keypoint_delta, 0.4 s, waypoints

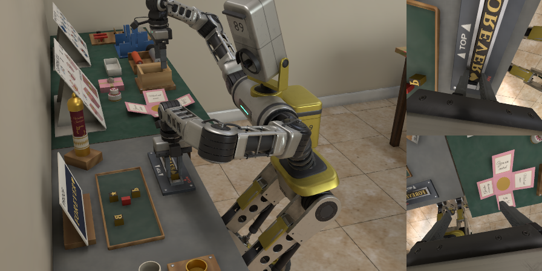R -166 556 1660, 0 100 0, -26 0 97, 110. L -106 786 1256, 0 100 0, 96 0 28, 24. Base. Camera 823, -1 46 89, 100 2 0

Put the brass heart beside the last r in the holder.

R500500500 L500500501513501504485501496 B500500500
